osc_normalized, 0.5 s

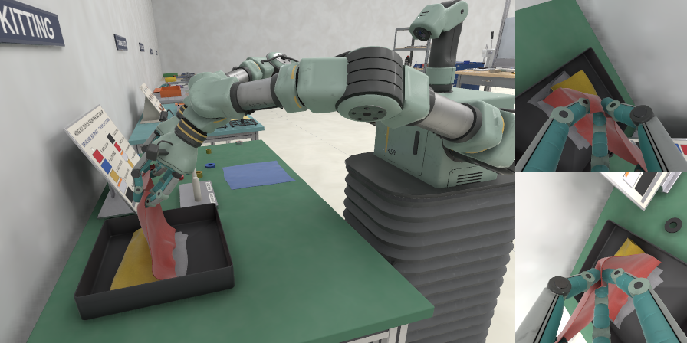R 762 -67 214, 66 0 -75, -75 0 -66, 2, tips 0 -10 148, 8 5 149, -7 5 149. L 761 99 214, 66 0 -75, 75 0 66, 0, tips 0 8 147, 6 -6 148, -4 -5 148. Base. Camera 645 701 481, -18 -91 -37, -98 21 -5

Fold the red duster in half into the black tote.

[0.147, 0.006, -0.160, 0.006, -0.092, 0.000, 0.73, 0.000, 0.000, 0.000, 0.000, 0.000, 0.000, 0.000, 0.000, 0.000, 0.149, -0.005, -0.157, 0.002, -0.102, 0.000, 0.76, 0.000, 0.000, 0.000, 0.000, 0.000, 0.000, 0.000, 0.000, 0.000, 0.000, 0.000, 0.000]
